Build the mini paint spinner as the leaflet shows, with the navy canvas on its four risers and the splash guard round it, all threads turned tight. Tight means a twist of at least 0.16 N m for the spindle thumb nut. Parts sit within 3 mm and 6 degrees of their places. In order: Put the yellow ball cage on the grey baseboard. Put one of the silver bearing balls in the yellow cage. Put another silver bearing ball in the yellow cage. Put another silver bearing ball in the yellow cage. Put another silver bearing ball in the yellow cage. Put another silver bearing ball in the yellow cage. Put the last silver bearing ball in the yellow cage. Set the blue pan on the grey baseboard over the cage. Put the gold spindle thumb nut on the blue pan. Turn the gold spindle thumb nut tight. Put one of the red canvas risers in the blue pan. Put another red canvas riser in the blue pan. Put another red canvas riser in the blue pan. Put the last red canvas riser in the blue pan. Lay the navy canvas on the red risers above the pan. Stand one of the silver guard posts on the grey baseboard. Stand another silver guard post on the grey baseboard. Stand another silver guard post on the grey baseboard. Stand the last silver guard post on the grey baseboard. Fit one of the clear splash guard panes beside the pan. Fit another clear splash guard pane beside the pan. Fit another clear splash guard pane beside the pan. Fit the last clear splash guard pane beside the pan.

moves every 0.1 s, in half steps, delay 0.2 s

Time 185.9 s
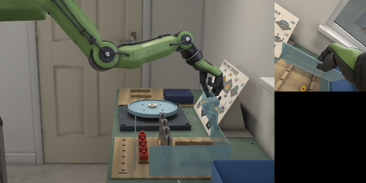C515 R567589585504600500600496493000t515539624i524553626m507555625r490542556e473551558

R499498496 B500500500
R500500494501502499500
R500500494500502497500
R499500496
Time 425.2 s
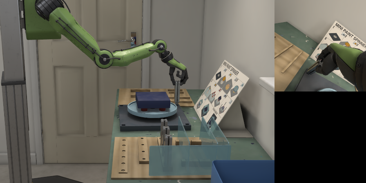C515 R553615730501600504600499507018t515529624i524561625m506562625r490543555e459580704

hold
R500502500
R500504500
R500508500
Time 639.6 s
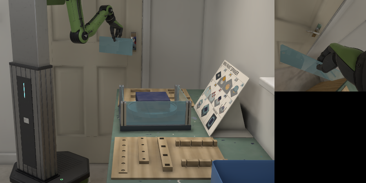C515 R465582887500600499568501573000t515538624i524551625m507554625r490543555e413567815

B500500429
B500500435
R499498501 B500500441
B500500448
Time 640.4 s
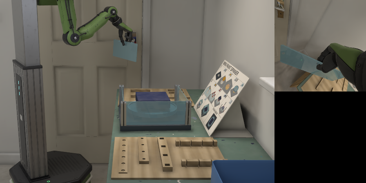C515 R480582843499600499591501542000t515538624i524551625m507554625r490543555e405567796

R500500503 B500500487
R500500503500498500500
hold
R500498500500500500500
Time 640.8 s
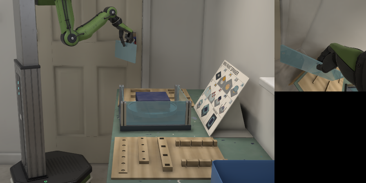C515 R481582834499600500593501536000t515538624i524551625m507554625r490543555e403567793

R500498500
hold
hold
R505500485500508500500
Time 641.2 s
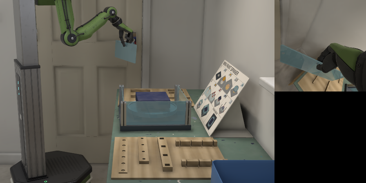C515 R481582834500600499593501536000t515538624i524551625m507554625r490543555e403567793

R510502467500516500500
R516502449501524499500
R521504433501532499500
R524504425501536499500
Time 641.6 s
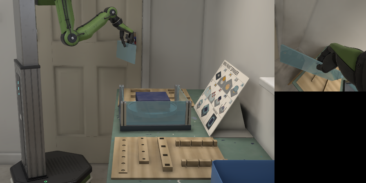C515 R483582830500600500596500529000t515538624i524551625m507554625r490543555e404567790

R524504422500536497500
R524504422500536497500
R524502422500538497500
R524502422500538497500
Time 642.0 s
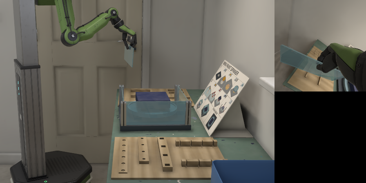C515 R488583814501600501600499503000t515538624i524551625m507554625r490543555e407564774

R523504423500538497500
R523502426500538497500
R523502429500538497500
R522502432500536497500
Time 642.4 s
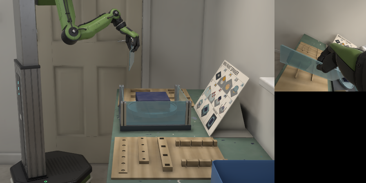C515 R493584798503600501597497474000t515538624i524551625m507554625r490543555e411559760

R521502433499536499500
R521502433499538499500
R521500436500538497500
R519500440500538497500
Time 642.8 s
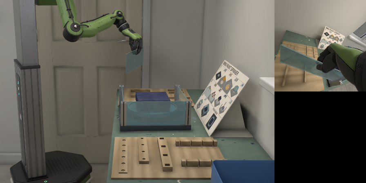C515 R497585785505600501588496452000t515538624i524551625m507554625r490543555e415553752

R519500443499536499500
R517502444499536499500
R517502444499538499500
R516500446499538499500
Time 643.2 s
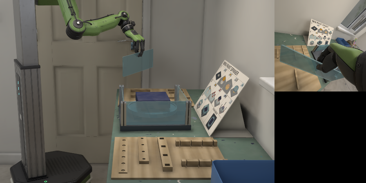C515 R502586770506600499568495427000t515538624i524551625m507554625r490543555e420549748

R516500446499536499500
R516500449499536499500
R516500449499536499500
R516500446499536499500
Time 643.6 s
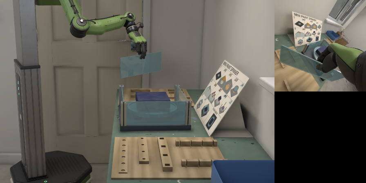C515 R506587759507600496545494411000t515538624i524551625m507554625r490543555e425547748

R517502444499538499500
R518502442499538499500
R519502437497536497500
R521502430496530498500
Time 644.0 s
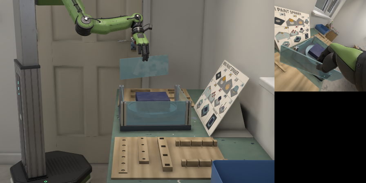C515 R510588749507600494522493403000t515538624i524551625m507554625r490543555e431545749

R521504428497526500500
R516504440499518499500
R512504457499508499500
R506502476499502499500
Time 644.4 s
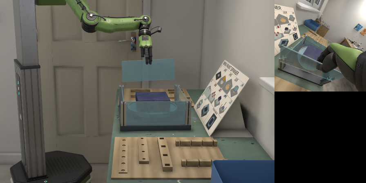C515 R515589732505599491496491400000t515538624i524551625m507554625r490543555e438540751

hold
hold
hold
hold
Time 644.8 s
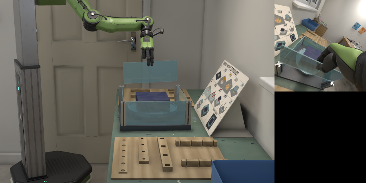C515 R516590728506599490494491401000t515538624i524551625m507554625r490543555e441539751

R500502500500502500500
R500504500
R499504501501502501500
hold
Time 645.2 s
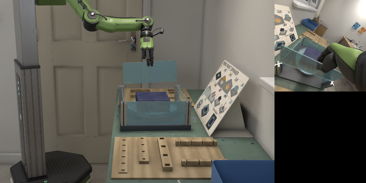C515 R516590727506599490493491401000t515538624i524551625m507554625r490543555e440539751

hold
hold
R500496503
Rt501512496
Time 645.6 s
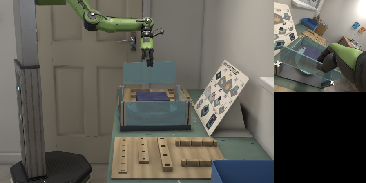C515 R516591728505599491493491401000t515538624i524551625m507554625r490543555e441539751

R500496503500502500500
hold
hold
hold
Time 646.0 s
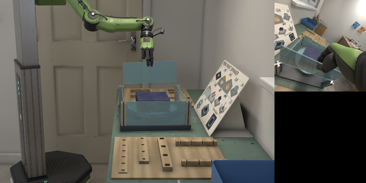C515 R516590728505599491492491401000t515538624i524551625m507554625r490543555e441539751

R500504500
R501506499500498500500
R501508499
R500508500500500500500
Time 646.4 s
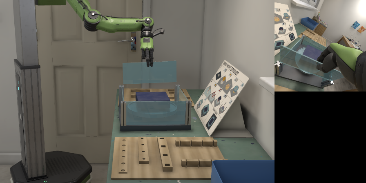C515 R516591728505599491492492401000t515538624i524551625m507554625r490543555e441539751

R499508501
R499506501500500500500
R496504501
R494502502
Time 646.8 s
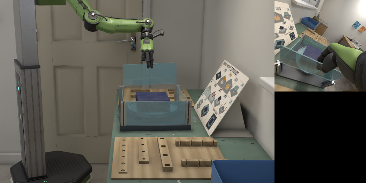C515 R516593728505600492492492401000t515538624i524551625m507554625r490543555e441539752

R496502501
R497506500
R499512499
R500516500503500500500
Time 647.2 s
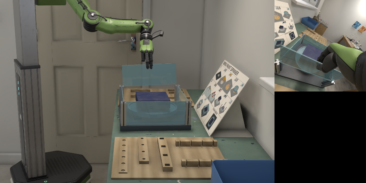C515 R515594728505600492492492401000t515538624i524551625m507554625r490543555e440540752

R504516499
R507516499503500500500
hold
hold
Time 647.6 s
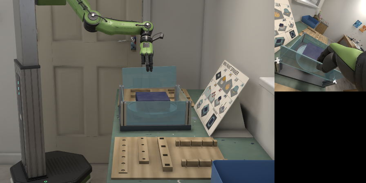C515 R515597727505600493492493401000t515538624i524551625m507554625r490543555e441540753

R500498500
R500498500500500500500
hold
hold
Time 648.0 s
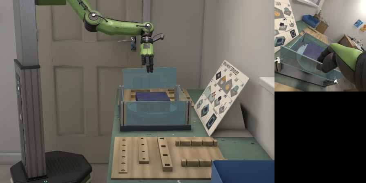C515 R516598727505600494493494400000t515538624i524551625m507554625r490543555e441540754

R499500501
R499510501e500510500
R499526501e500528500
R500540500e500540500
R503548500e501544501
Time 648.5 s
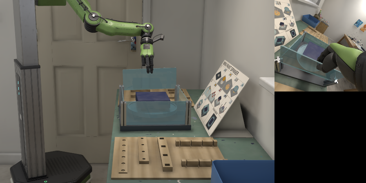C515 R516600727505600494493495400000t515538624i524551625m507554625r490543555e442541754

R503546500e501544501
R501538501e499544499
R500522503e499530499
hold
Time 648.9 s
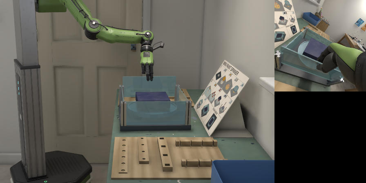C515 R516609727505600494493495400000t515538624i524551625m507554625r490543555e442550754

hold
hold
hold
hold
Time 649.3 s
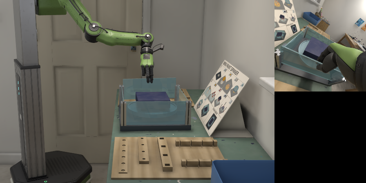C515 R516612727505600494493494400000t515538624i524551625m507554625r490543555e442554754

R500510500e500510500
R500524500e500524500
R500536500e500538500
R500538500e500540500
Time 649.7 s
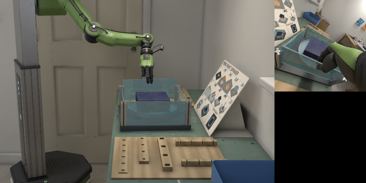C515 R516613727505600494493495400000t515538624i524551625m507554625r490543555e442555754

R500530500e500532500
R500514500e500516500
hold
hold
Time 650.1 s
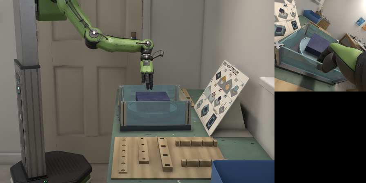C515 R516621727505600494493494400000t515538624i524551625m507554625r490543555e442562754

Rt502510497i498495498m500497499
Rt501504499i499498499m500499499
Rt500499500i500501500m500501500
Rt500498500i500502500m500502500
Rt500497500i500503500m500503500
Rt500496500i500504500m500504500
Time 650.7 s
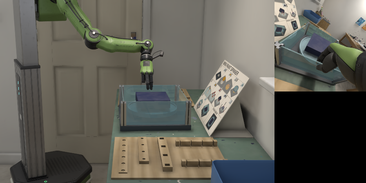C515 R516621727505600494493494400001t515537624i524552626m507554625r490543555e442563754

Rt500490500i500513500m500510500r500498504
Rt500492500r500499505
Rt500496500m500506501r500500507
Rr500499506
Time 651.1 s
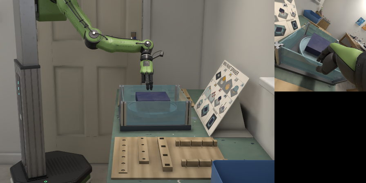C515 R516621727505600494493494400017t515529624i524560625m507562625r490542557e442563754

Rr500499505
Rr500498503
hold
hold
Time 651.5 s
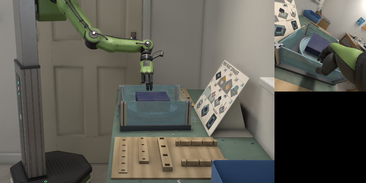C515 R516621727505600494493494400024t515527624i524566625m507566626r490541564e442563754

R500488500500508500500t500493500i500507500m500508500
R501474501500516500500t500485500i500516500m500516500
R501458501500524500500t500477500i500523500m500523500
R501446501500528500500t500474500i500525500m499525500
R501444504500524500500t501475498i500522499m499525499
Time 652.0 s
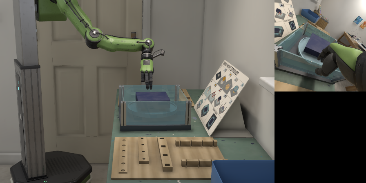C515 R516619727504600494489495401031t515524624i524570625m507570626r490540566e443562754

R501452510500516500500t501483498
R504464520501502501500i500508499
R508476530503488500500i500504499
R512484543504478502500
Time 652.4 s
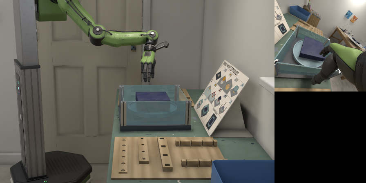C515 R516608728504600493471495404092t515493624i524600625m506601626r490540566e448558755

R511490552504470502500
R511490557504464502500
R509490561504464502500
R506490561504464502500
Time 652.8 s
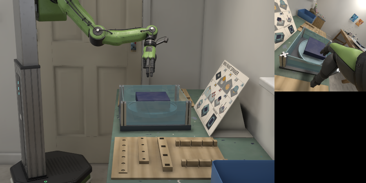C515 R518603736503600496481497402096t515488623i524605624m506606625r490540566e447559756

R506492561504464502500
R504494561503462500500
R501492561503462500500
R498492561501464501500
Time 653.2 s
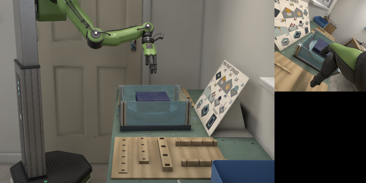C515 R520601750503600500512500401096t515488623i524606624m506606625r490540566e444563757

R498492564503464500500
R495492563501464501500
R492492563501464501500
R489492563501464501500
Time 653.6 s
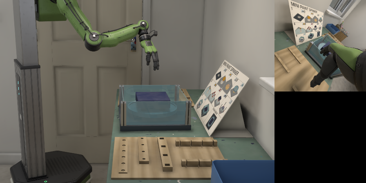C515 R520599763502600502539501408096t515488623i524606624m506606625r490540566e441567759

R486494563501464501500
R483494566501464501500
R482492567501462499500
R478492565501462499500
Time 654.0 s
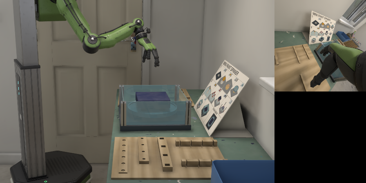C515 R517598776500600503563502422096t515488623i524606624m506606625r490540566e437571762

R475492565500464500500
R472492565500464500500
R469492568500464500500
R465492566500464500500
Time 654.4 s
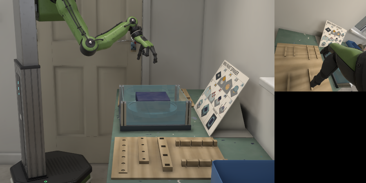C515 R512596790500600503582502443096t515488623i524606624m506606625r490540566e433575766

R462492566500464500500
R458492564500464500500
R455492561500464500500
R453492561500462500500
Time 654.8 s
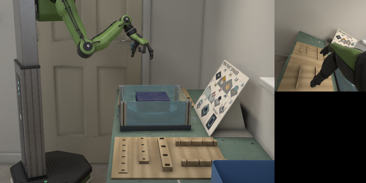C515 R505594804499600503594502467096t515488623i524606624m506606625r490540566e429580772

R450492561499462499500
R446492556499464499500
R443490553499464499500
R442492549497466500500
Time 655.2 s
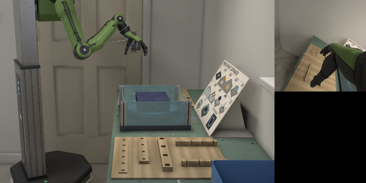C515 R495592816499600502600501495096t515488623i524606624m506606625r490540566e422584779

R444494542499468501500
R456496531499476499500
R470498521500484500500
R485498510500492500500
